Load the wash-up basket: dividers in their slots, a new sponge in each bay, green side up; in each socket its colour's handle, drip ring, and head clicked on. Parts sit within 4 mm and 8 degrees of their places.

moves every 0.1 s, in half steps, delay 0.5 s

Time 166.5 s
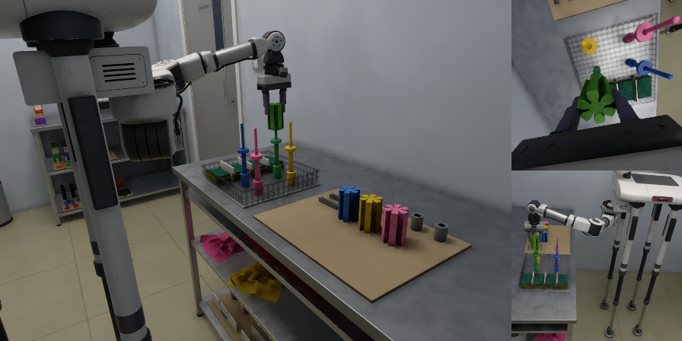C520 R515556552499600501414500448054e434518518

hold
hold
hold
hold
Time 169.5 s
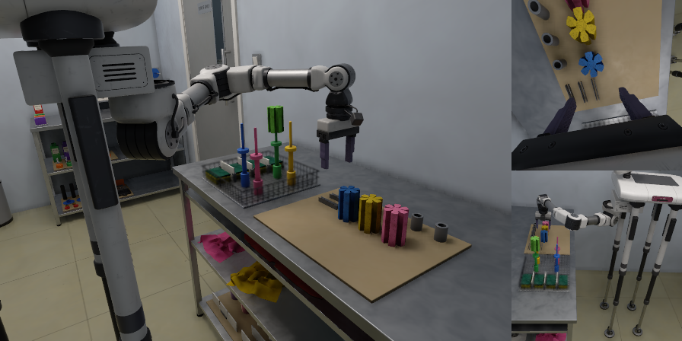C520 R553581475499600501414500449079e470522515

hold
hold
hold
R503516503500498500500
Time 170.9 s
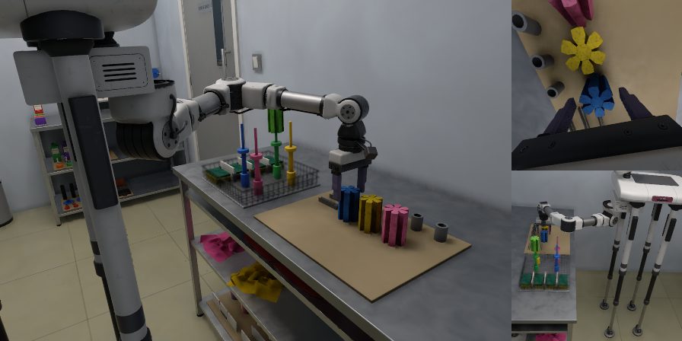C520 R558599468500600500414500449079e481532512

hold
hold
R497478501
R493454506
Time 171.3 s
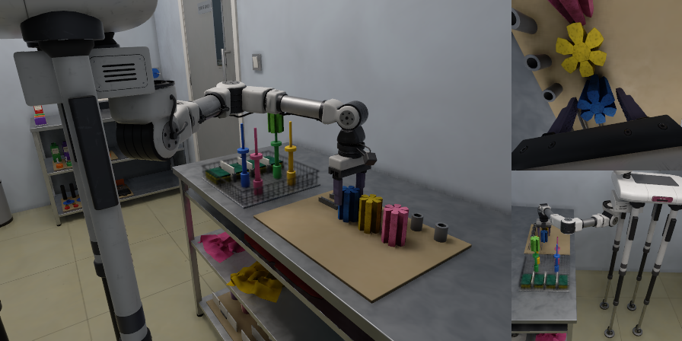C520 R558602468500600501414501449062e481534512

R479430524
R460422544
R442424564
R433434576
R429442579
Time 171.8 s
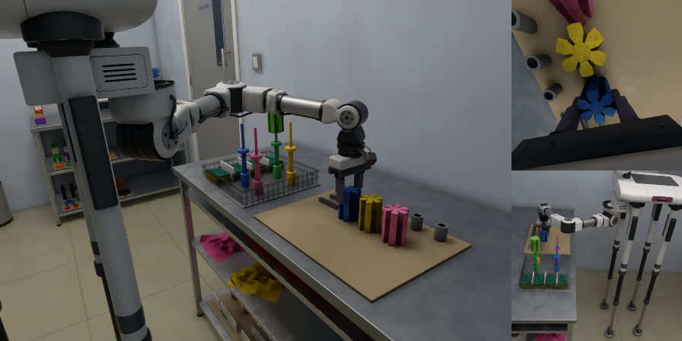C520 R558601468500600501414500449054e480533512

R429444579
R429444579
R429442579
R429442579501500503500
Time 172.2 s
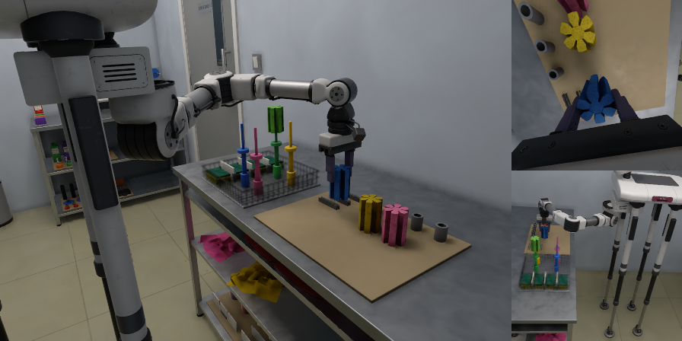C520 R551586475501600501414501449054e470526516

R429444579
R429444579
R429442580
R429442580
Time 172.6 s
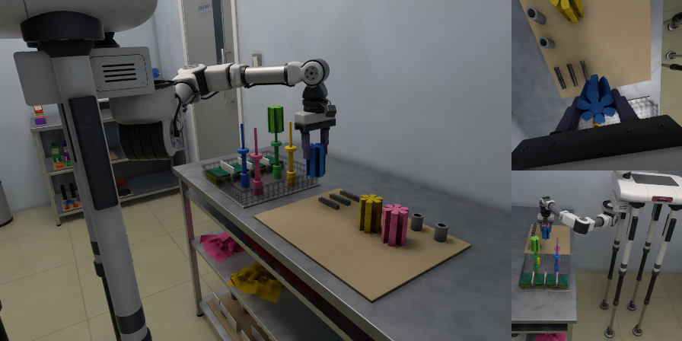C520 R537575491501600500414501449054e451521519

R429442579
R429442579e440462477
R431444579e446458475
R433446576e457466477
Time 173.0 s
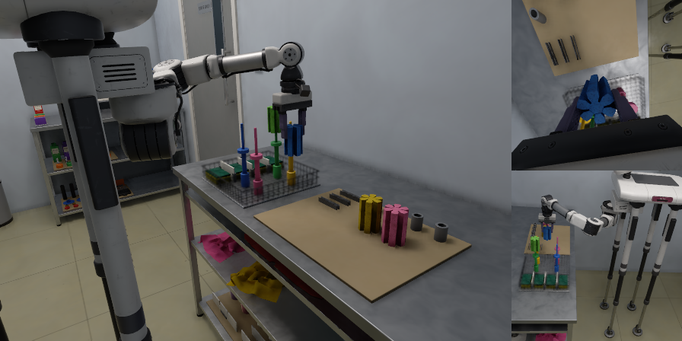C520 R525565505500600501414500449054e435517518

R438450569
R450460557
R465474542
R479494524
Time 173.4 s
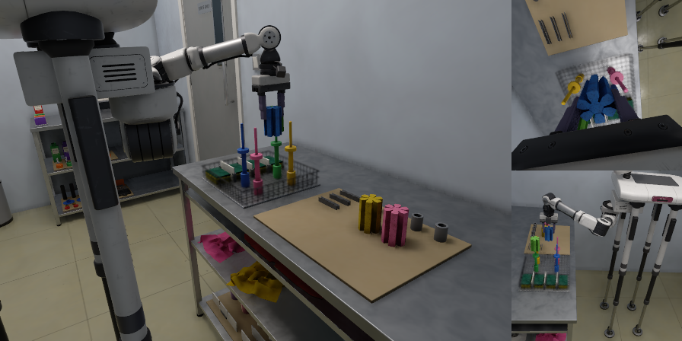C520 R509552523500600500414500449054e421513515

R487510514
hold
R499506502
hold
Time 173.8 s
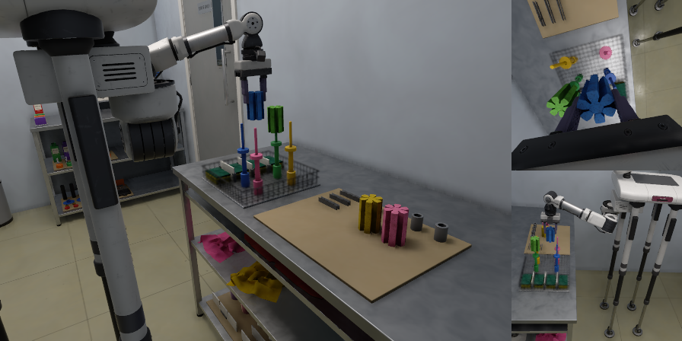C520 R496542536500600500414500449054e414509511

hold
hold
R483502488
R468504478
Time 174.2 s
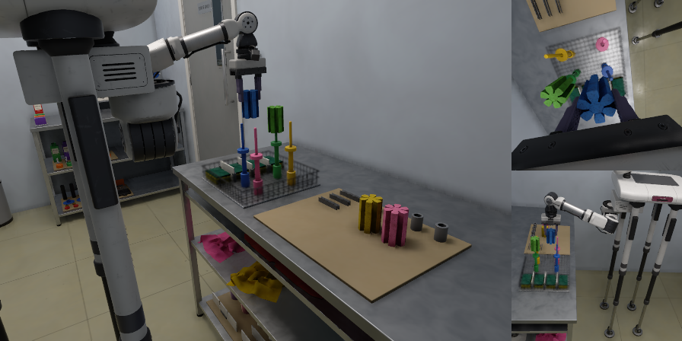C520 R493542540499600501414500449054e412509511

R459506474
R465510476
R478516484
R492524494
R498536499
R499546502
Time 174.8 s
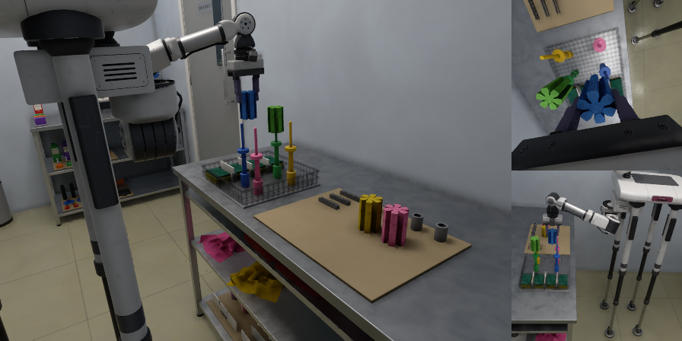C520 R490542538500600501414500449054e409510510

R500550500
R500550500500498500500
R500550500
R497552501
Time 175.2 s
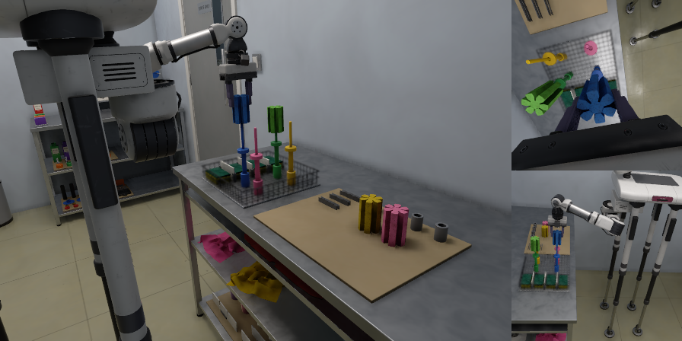C520 R486545535500600501414500449054e403512508

R499546502
R499538502
R499538502
R501538503
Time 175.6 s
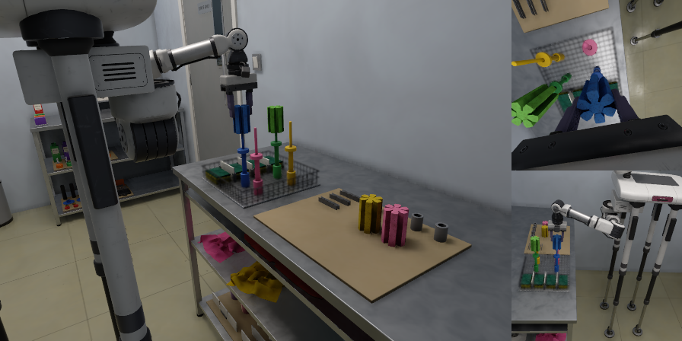C520 R486553534500600501414500449054e402516509

hold
hold
hold
R501522503
